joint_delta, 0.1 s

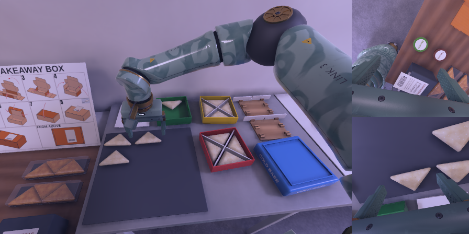R joints 115 14 -116 88 -98 81 -121, 530 -54 61, 0 0 -100, 25 97 0, 97. L joints 127 108 -98 138 148 -136 -8, 285 429 155, -1 -1 -100, 100 0 -1, 110. Torso joints 235. Base. Head -21 46. Camera 187 -28 470, 66 -25 -71, -35 -94 0

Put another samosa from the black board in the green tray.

R476498494482492480492500 L500501501500501499500500 E501500
